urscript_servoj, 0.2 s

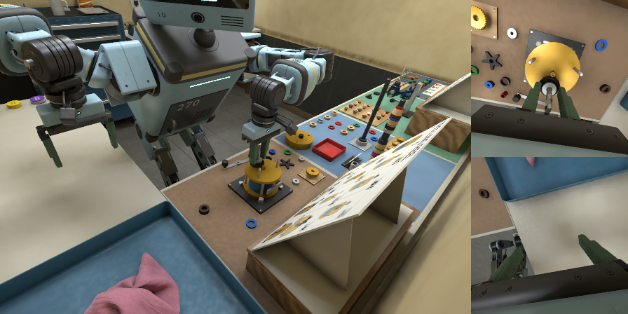R joints 68 128 -22 131 124 -82 20, 295 -439 211, 0 0 -100, 0 -100 0, 110. L joints 134 8 -92 93 -80 89 -95, 467 -36 115, 0 0 -100, 1 -100 0, 34. Torso joints 292. Base. Camera 862 -513 577, -57 55 -61, 66 75 6
servoj([1.1867, 2.2270, -0.3885, 2.2855, 2.1665, -1.4355, 0.3559]) # right
rq_move(0) # right
servoj([2.3427, 0.1365, -1.6030, 1.6263, -1.3997, 1.5510, -1.6510]) # left
rq_move(177) # left
set_torso([0.292])
set_base([0.000, 0.000, 0.0000])

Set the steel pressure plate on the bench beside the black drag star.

servoj([2.3430, 0.1372, -1.6025, 1.6317, -1.3997, 1.5502, -1.6466]) # left
set_base([0.000, 0.000, 0.0001])
